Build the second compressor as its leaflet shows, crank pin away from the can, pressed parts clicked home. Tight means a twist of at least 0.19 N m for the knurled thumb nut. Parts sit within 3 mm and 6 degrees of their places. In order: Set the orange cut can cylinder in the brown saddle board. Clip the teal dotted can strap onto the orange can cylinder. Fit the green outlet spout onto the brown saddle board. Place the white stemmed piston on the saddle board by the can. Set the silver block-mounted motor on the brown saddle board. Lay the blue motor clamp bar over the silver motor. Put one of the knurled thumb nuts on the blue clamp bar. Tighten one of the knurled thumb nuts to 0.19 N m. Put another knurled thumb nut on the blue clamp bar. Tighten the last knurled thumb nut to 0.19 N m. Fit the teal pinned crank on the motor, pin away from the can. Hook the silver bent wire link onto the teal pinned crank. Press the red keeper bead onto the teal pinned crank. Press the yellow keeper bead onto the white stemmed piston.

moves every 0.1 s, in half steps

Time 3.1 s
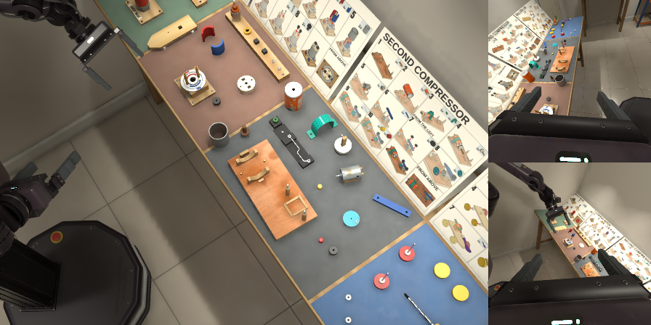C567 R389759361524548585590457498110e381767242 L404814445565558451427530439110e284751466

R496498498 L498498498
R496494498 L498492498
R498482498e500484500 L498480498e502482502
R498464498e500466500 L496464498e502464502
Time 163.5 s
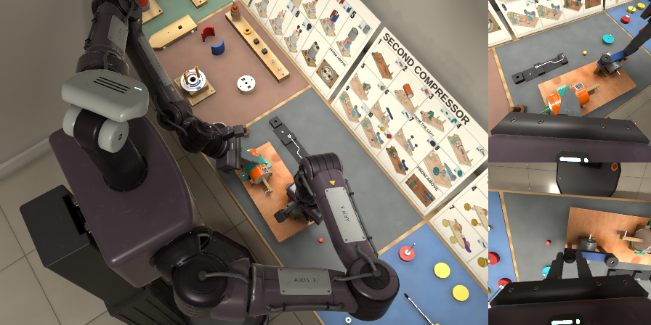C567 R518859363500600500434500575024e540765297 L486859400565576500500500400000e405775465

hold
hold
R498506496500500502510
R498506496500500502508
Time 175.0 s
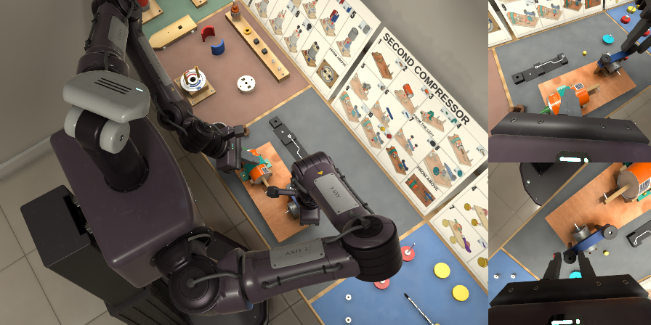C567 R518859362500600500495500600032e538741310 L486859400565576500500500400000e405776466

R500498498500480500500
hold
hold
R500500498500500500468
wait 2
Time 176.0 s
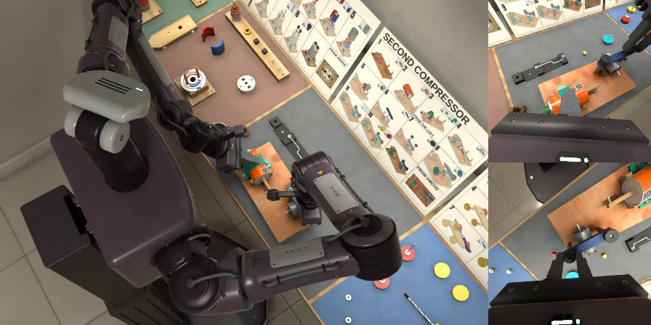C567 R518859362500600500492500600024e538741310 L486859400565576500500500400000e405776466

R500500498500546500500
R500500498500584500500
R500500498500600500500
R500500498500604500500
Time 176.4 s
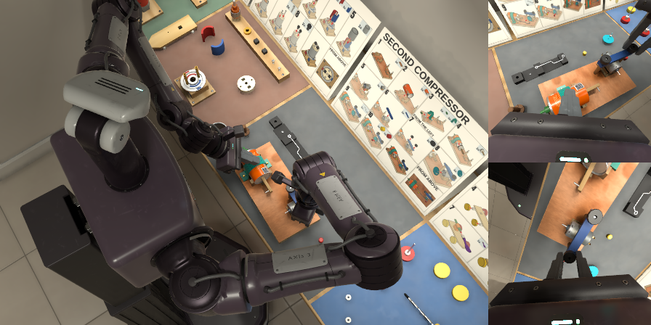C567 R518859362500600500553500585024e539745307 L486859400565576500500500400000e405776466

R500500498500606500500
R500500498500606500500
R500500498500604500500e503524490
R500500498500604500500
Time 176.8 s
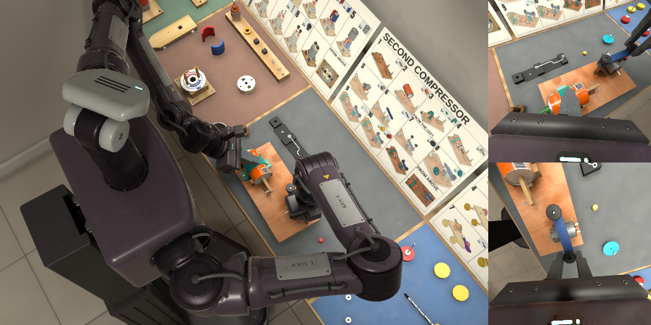C567 R518859362500600500598500520024e540751303 L486859400565576500500500400000e405775465

R500502498500604500500
R500502498500606500500
R500502498500606500500e499522494
R500502498500604500500
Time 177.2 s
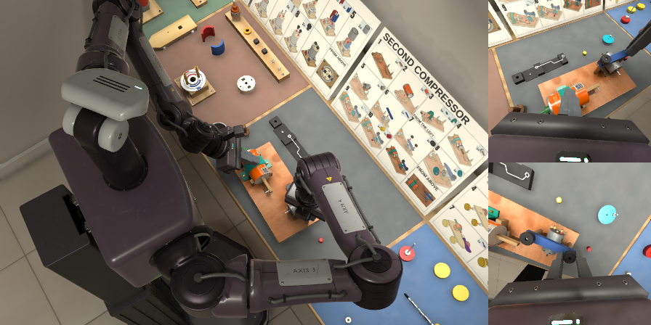C567 R518859362500600500582500443024e540756300 L486859400565576500500500400000e406775465

R500502498500604500500
R500502498500604500500
R500502498500604500500e499518494
R500502498500606500500
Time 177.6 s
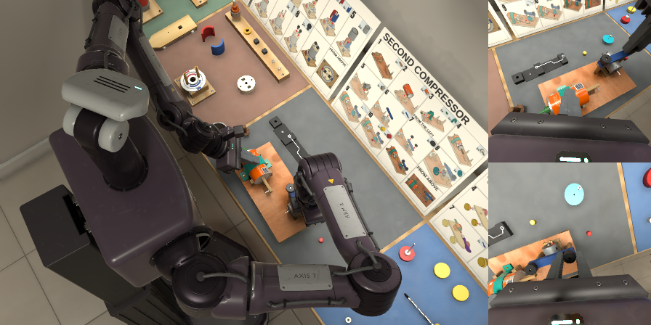C567 R518859362500600500515500401024e540761298 L486859400565576500500500400000e406775465

R500502498500606500500
R500502498500604500500e500502502
R500502498500604500500e502494502
R500502498500604500500e500502502
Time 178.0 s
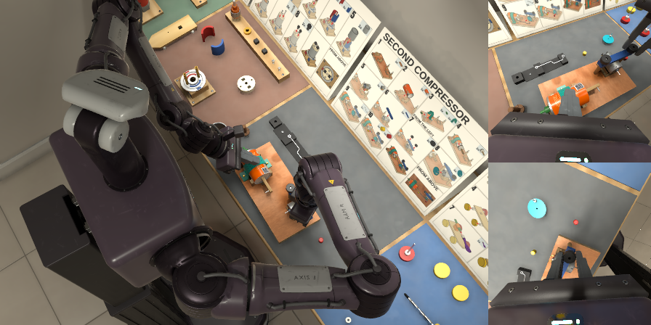C567 R518859362500600500439500421024e540763298 L486859400565576500500500400000e405775465

R500502498500606500500e500500504
R500502498500604500500
R500502498500604500500e500500504
R500502498500606500500e502492504
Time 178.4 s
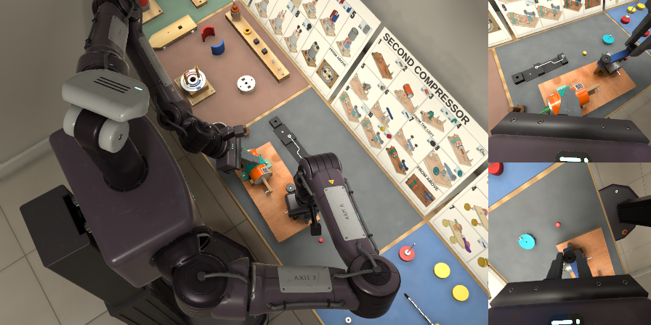C567 R518859362500600500401500489024e540763298 L486859400565576500500500400000e405775465

R500502498500606500500
R500502498500604500500e500502500
R500502498500604500500e502492502
R500502498500596500500
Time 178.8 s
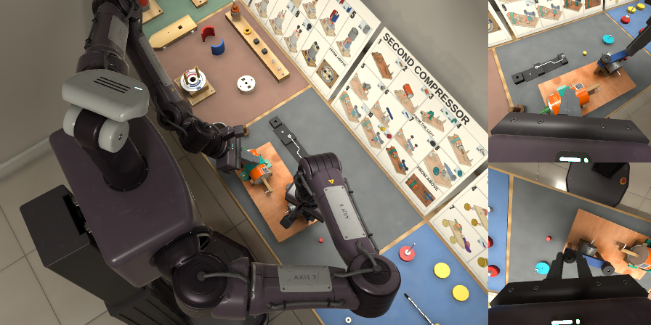C567 R518859362500600500423500564024e540763298 L486859400565576500500500400000e405775465

R500502498500560500500
hold
R500502498500502500500
R500502498500500500500
hold
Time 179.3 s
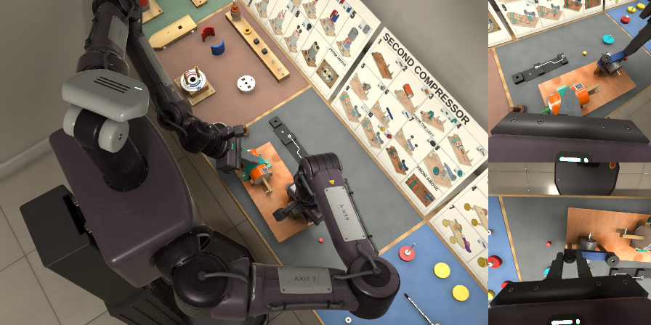C567 R518859362500600500436500577024e540764297 L486859400565576500500500400000e405775465

R500502498500498500510
R500502498500498500508
hold
hold
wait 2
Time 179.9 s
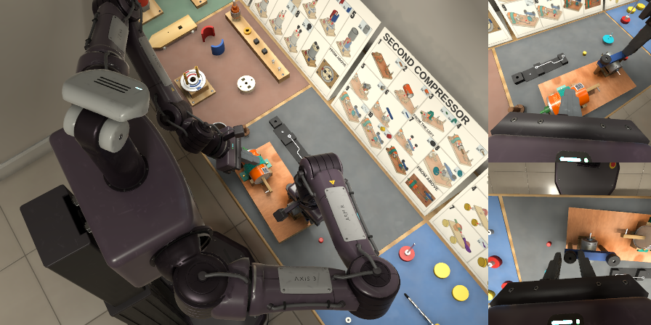C567 R518859362500600500436500577032e540764297 L486859400565576500500500400000e405775465

R498498500500492500500
R498498500500454500500
R498500498500414500500e503480506
R498500498500398500500
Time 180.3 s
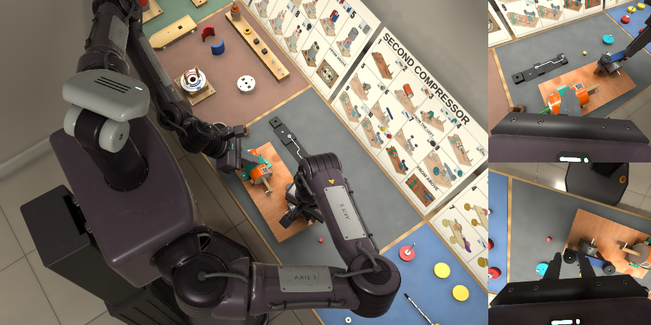C567 R518859362500600500419500559032e540762298 L486859400565576500500500400000e405775465

R500498500500396500500
R500500500500396500500e503476508
R500500498500396500500
R500498498500396500500
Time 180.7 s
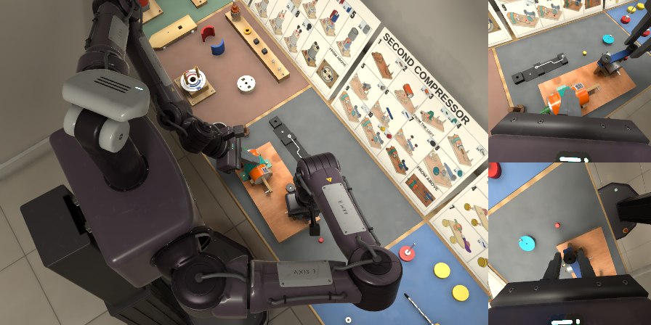C567 R518859362500600500404500473032e540757300 L486859400565576500500500400000e405775465

R500500498500396500500e501474512
R500500500500394500500
R498498500500394500500
R498498498500396500500
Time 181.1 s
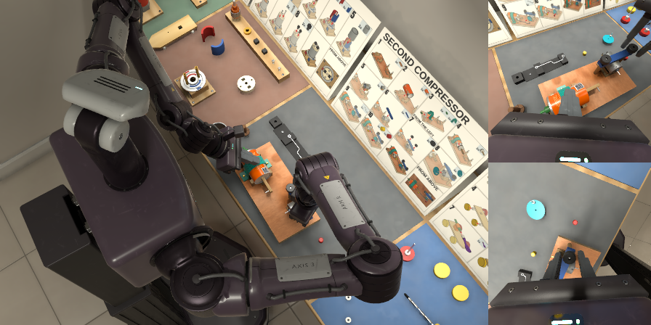C567 R518859362500600500454500411032e540752303 L486859400565576500500500400000e405775465

R500500498500396500500e498476514
R500500498500396500500
R498500498500396500500e496470520
R498500500500396502500e499486506
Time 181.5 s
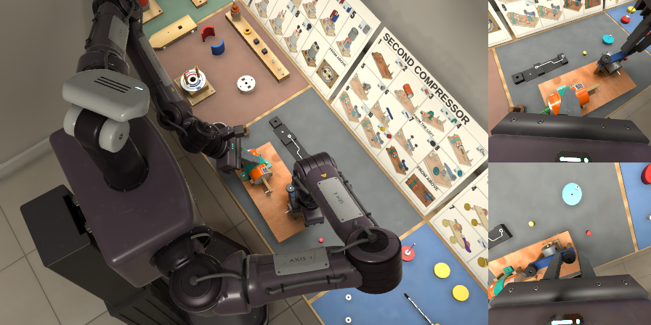C567 R518859362500600500522500403032e540746306 L486859400565576500500500400000e405775465

R500498500500396500500
R502500498500396500500e500504498
R500500498500394500500
R500500498500396500500e503506492
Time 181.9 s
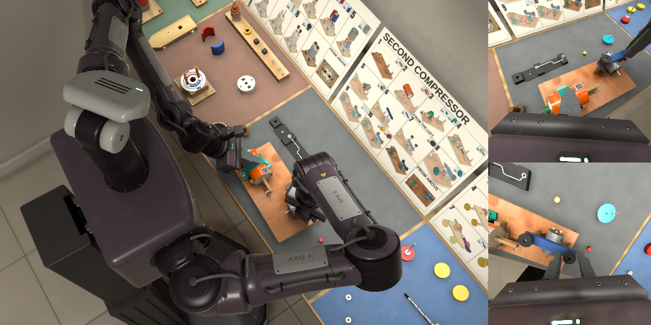C567 R518860362500600500591500458032e539746307 L486859400565576500500500400000e405776466

R500498500500396500500
R500500498500396500500e500498502
R500500498500394500500e500500498
R498500498500394500500e500502498
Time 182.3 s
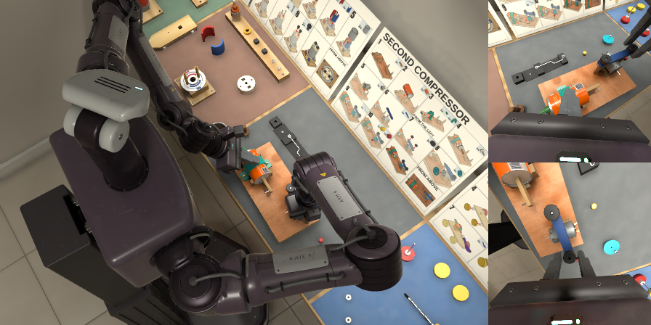C567 R518859362500600500593500537032e540746307 L486859400565576500500500400000e405775465

R498500500500396500500e500500502
R500498498500396500500e500502500
R500498498500396502500e500500500
R500500498500396502500
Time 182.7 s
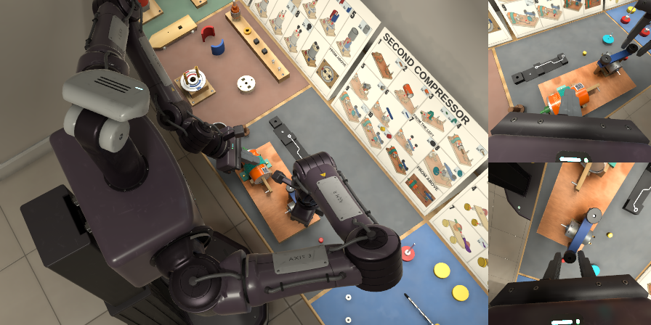C567 R518859362500600500538500593032e540746306 L486859400565576500500500400000e405775465

R500500498500402500500
R500500500500438500500
hold
hold
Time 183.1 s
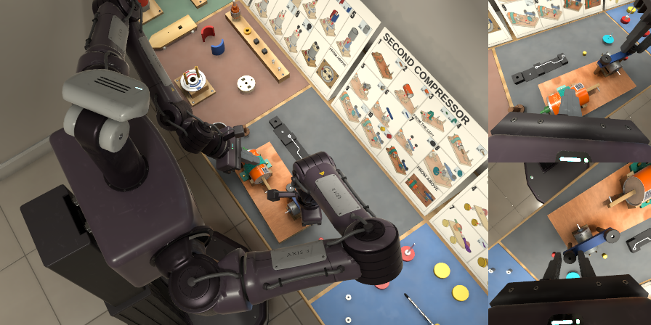C567 R518859362500600499491501600032e539743309 L486859400565576500500500400000e405775465

hold
R500498498502500500468
hold
hold
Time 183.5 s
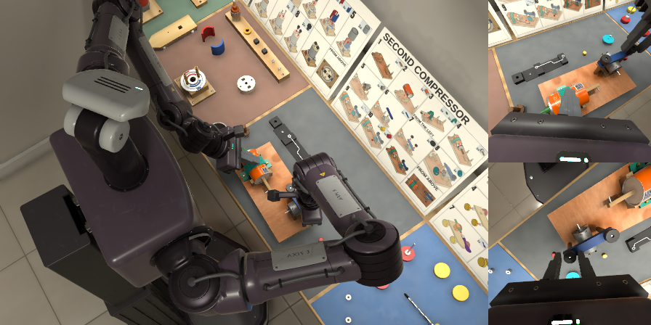C567 R518859362500600500491500600032e539743308 L486859400565576500500500400000e405775465

hold
hold
R498500498
R498500498498524500500
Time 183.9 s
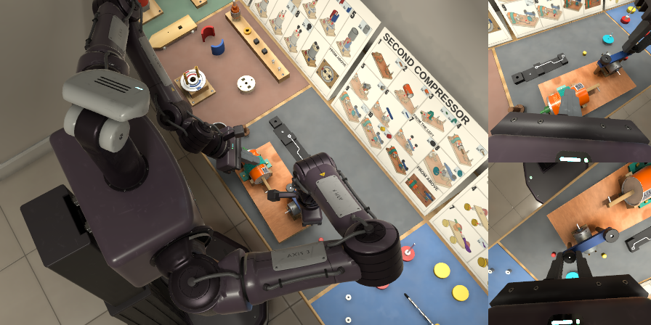C567 R518859362500600500491500600024e539743308 L486859400565576500500500400000e405775465

R498500498498568500500
R498500498500596500500
R498500498500604500500
R498500498500604500500
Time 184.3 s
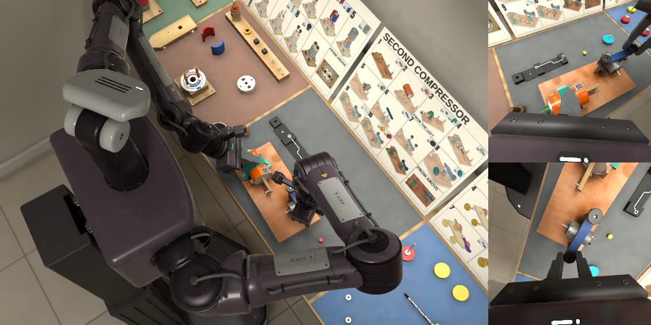C567 R518859362500600500553500585024e540748305 L486859400565576500500500400000e405775465

R498500498500604500500
R498500498500606500500
R500500498500606500500e501520490
R500500498500604500500
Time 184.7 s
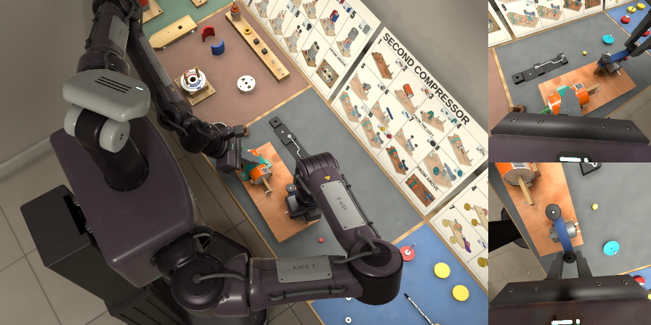C567 R518859362500600500598500520024e540754302 L486859400565576500500500400000e405775465

R500502498500604500500
R500502498500606500500
R500502498500604500500
R500502498500604500500e499518494
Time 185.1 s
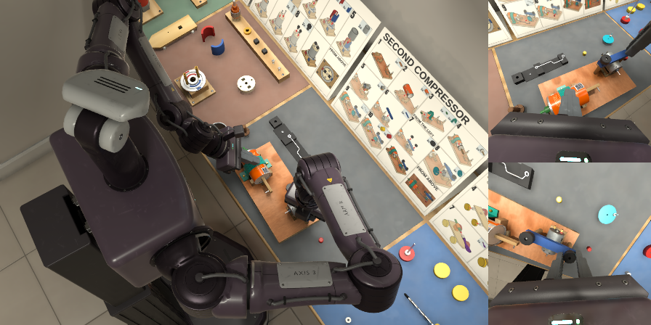C567 R518859362500600500582500443024e540759299 L486859400565576500500500400000e405775465

R500502498500606500500
R500502498500606500500
R500502498500604500500
R500502498500604500500e500502500
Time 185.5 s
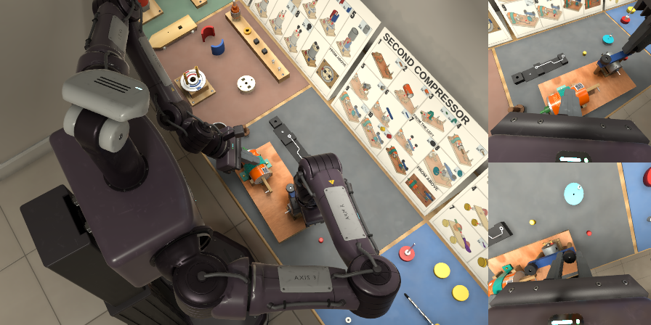C567 R518859362500600500525500403024e540764297 L486859400565576500500500400000e405775465

R500502498500606500500e502492502
R500502498500606500500
R500502498500604500500e500500502
R500502498500604500500
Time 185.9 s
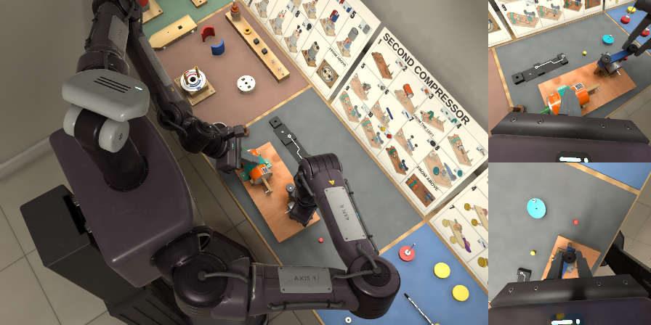C567 R518859362500600500439500421024e540763298 L486859400565576500500500400000e405775465

R500502498500604500500e500500502
R500502496500606500500e502492502
R500502496500606500500
R500502496500604500500e500500502
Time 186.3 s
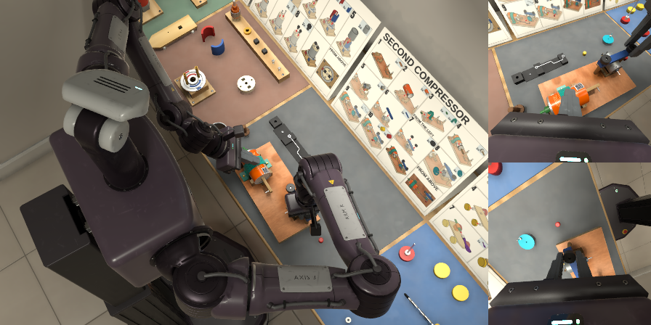C567 R518859362500600500402500480024e540764297 L486859400565576500500500400000e405775465

R500502496500604500500e502492504
R500502496500604500500
R500502496500606500500
R498502498500580500500
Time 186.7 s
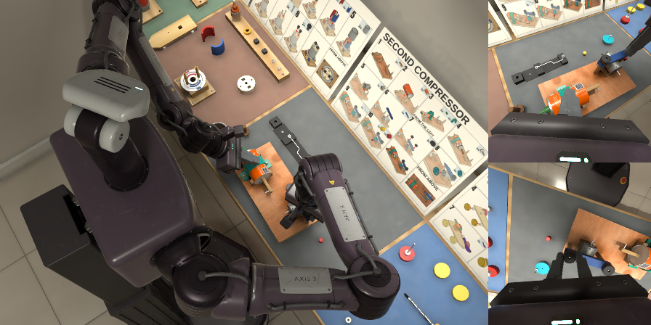C567 R518859362500600500424500565024e540765297 L486859400565576500500500400000e405775465

R498502498500538500500
hold
hold
R498502498500498502510
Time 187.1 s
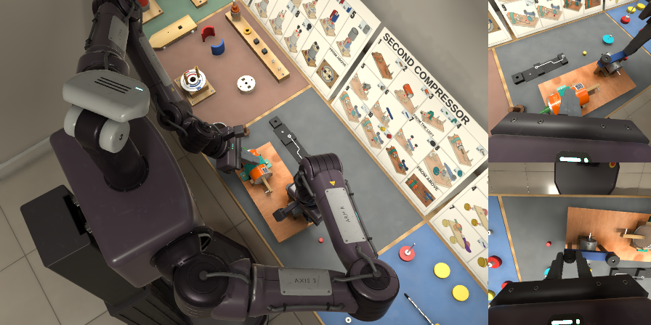C567 R518859362500600500436500577024e539766297 L486859400565576500500500400000e405775465

R498502498500498502508
hold
hold
hold
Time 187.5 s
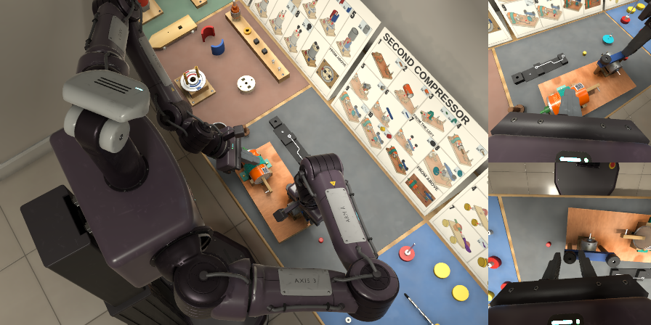C567 R518860362500600500436500577032e539766297 L486859400565576500500500400000e405775465

hold
R500498498500492500500
R500498498500454500500e501488506
R500500500500414500500
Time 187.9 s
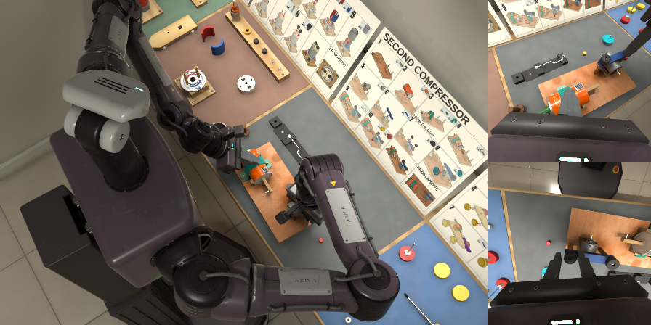C567 R518860362500600500425500566032e540765297 L486859400565576500500500400000e405775465

R500500500500398500500e503480512
R498498498500396500500
R498498500502396500500e503476506
R500500498502396500500
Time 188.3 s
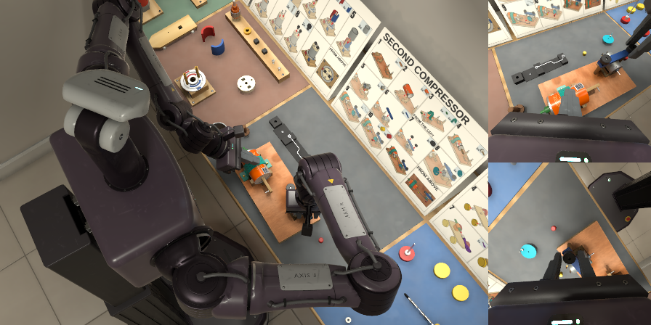C567 R518860362500600500400500492032e540761299 L486859400565576500500500400000e405775465

R500500498500396500500
R500498500500396500500e500476516
R500498500500396500500
R500500500500394500500
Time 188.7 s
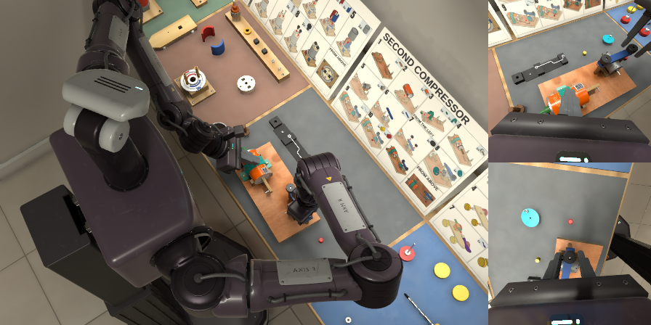C567 R518859362500600500436500423032e540755301 L486859400565576500500500400000e406775465

R498500498500394500500
R500498498502396500500e498472516
R500500498500396500500
R500498498500396500500
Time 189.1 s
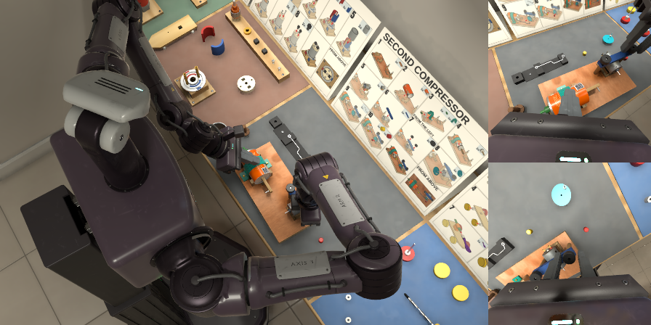C567 R518860362500600499513499401032e540750304 L486859400565576500500500400000e405776465

R498498498502396500500
R498500498502396500500
R500500498500396500500e499492506
R500500500500394500500
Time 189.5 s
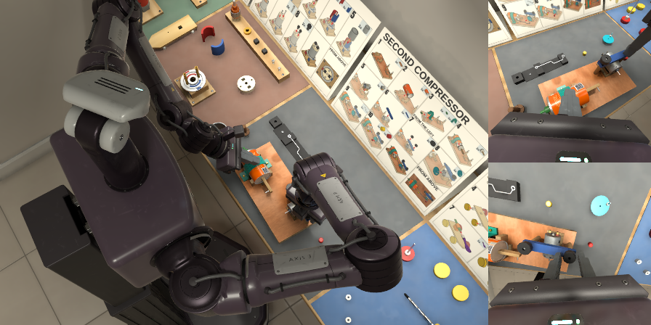C567 R518859362500600500580500440032e540746306 L486859400565576500500500400000e405775465

R500500500500394500500e500502504
R500498498500396500500e500502500
R500498498500396500500e500506498
R498500498500394500500
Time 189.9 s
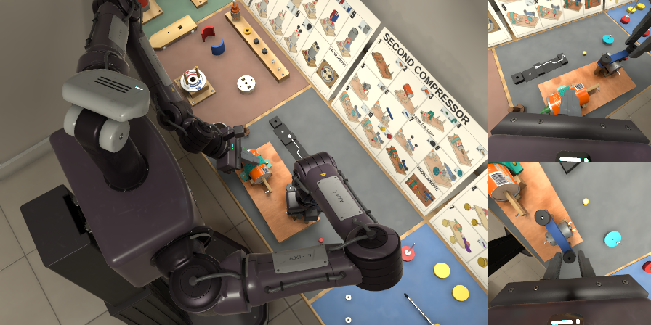C567 R518859362500600500598500517032e540746306 L486859400565576500500500400000e405775465

R498500498500396500500e500504500
R500498500500396500500
R500500498500396500500e500506498
R500500498500394500500
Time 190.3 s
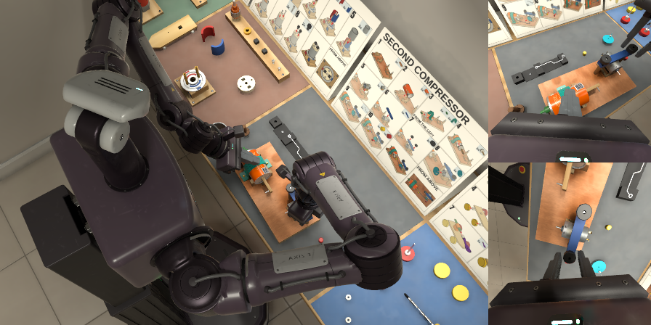C567 R518859362500600500564500577032e540746307 L486859400565576500500500400000e405776465

R500500498500396502500
R500498500500402500500
R500498498500440500500
R500498498500480500500
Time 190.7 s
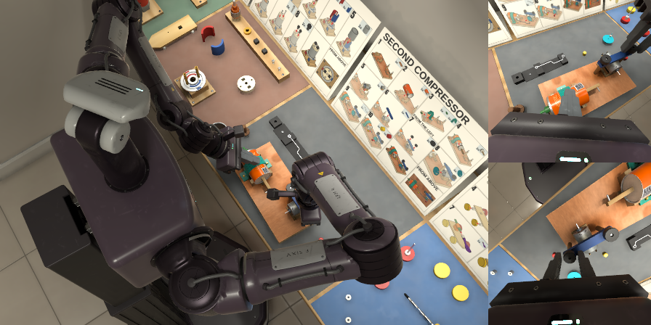C567 R518859362500600500495500600032e539743309 L486859400565576500500500400000e405776466

hold
hold
R498500500500502500468
hold
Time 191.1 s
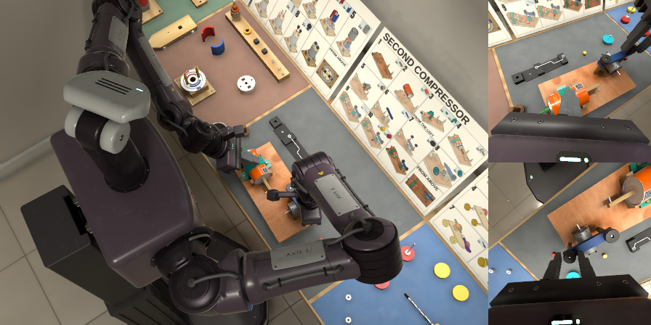C567 R518859362500600500492500600032e539743309 L486859400565576500500500400000e405776466

R500500498
hold
hold
hold
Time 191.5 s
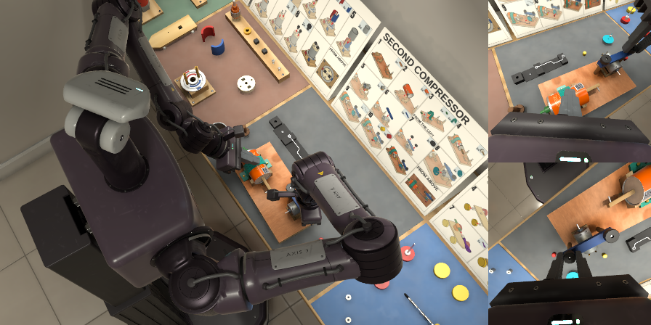C567 R518859362500600500492500600024e539743309 L486859400565576500500500400000e405776466

R500500498500506500500
R500500498500546500500
R500500498500588500500
R500500498500604500500
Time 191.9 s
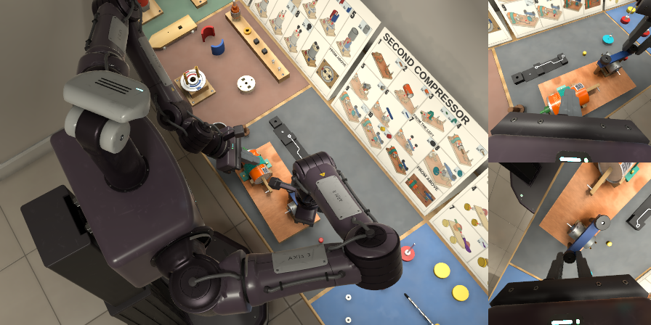C567 R518859362500600500526500596024e539745307 L486859400565576500500500400000e405776466

R500500498500606500500
R500500498500608500500e504524484
R500500498500608500500
R500500498500608500500
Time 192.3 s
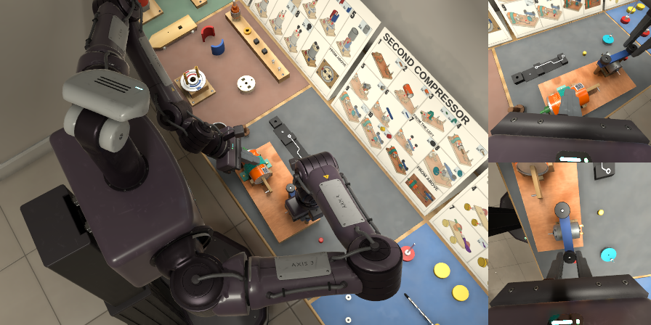C567 R518859362500600500593500536024e540751303 L486859400565576500500500400000e405775465

R500500498500608500500
R500500498500608500500e501518488
R500500498500608500500
R500500498500606500500
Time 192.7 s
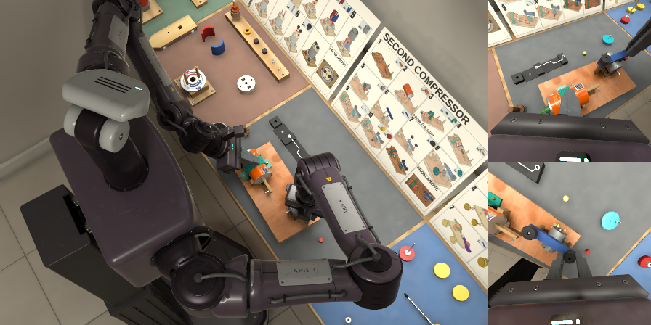C567 R518859362500600500589500455024e540757301 L486859400565576500500500400000e405775465

R500500498500606500500
R500500498500608500500
R500500498500608500500
R500500498500608500500e499514494
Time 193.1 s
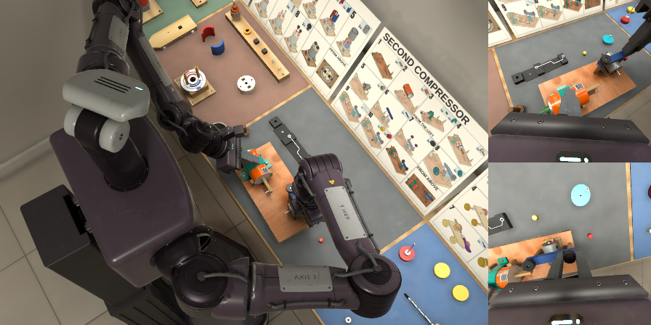C567 R518859362500600500528500404024e540762298 L486859400565576500500500400000e405775465

R500500498498608500500
R500500498498608500500e499502506
R500500498500608500500
R500500498500608500500e500498504
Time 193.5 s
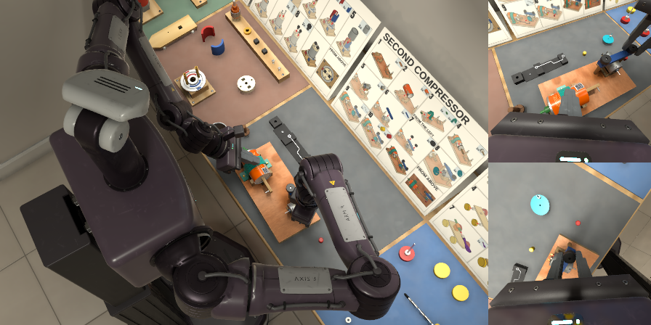C567 R518859362500600500456500410024e540764297 L486859400565576500500500400000e405775465

R500500498500608500500e501490506
R500500498500608500500
R500500498500608500500e500498504
R500498498500608500500
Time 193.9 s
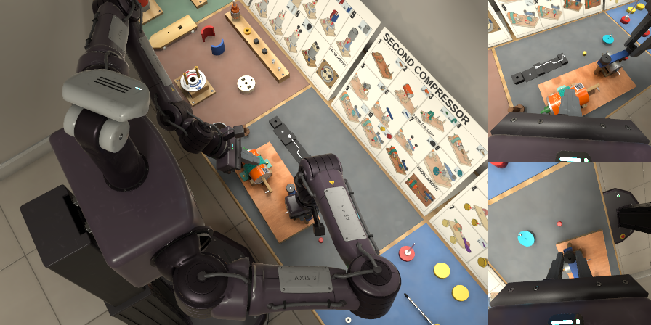C567 R518859362500600500402500481024e540763297 L486859400565576500500500400000e405775465

R500498498500608500500e500502500
R500498500500610500500e501492506
R500498502500602500500
R500500500500564500500
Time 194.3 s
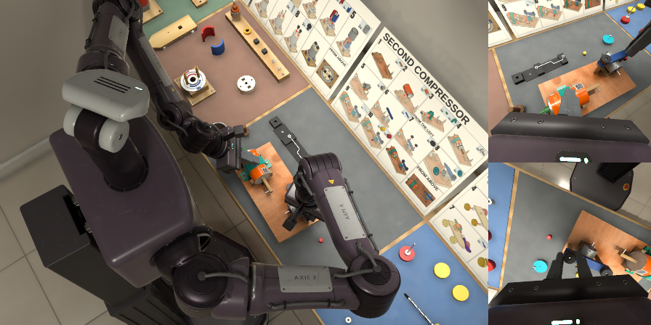C567 R518859362500600499416501554024e540763298 L486859400565576500500500400000e406775465

hold
R500500498500506500500
hold
hold
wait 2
